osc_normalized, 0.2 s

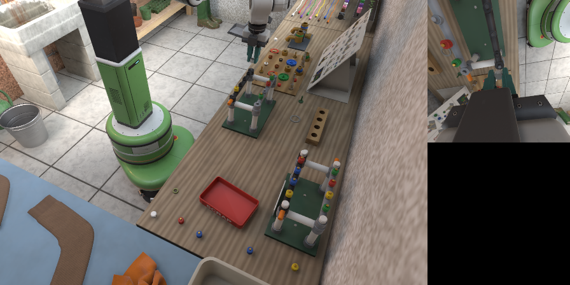R 593 48 207, -1 0 -100, -100 0 1, 18. Base. Camera 895 -963 837, -29 61 -74, 90 43 1

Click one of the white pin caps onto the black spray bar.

[-0.007, 0.004, -0.046, 0.000, 0.000, 0.000, 1.00, 0.000, 0.000, 0.000]
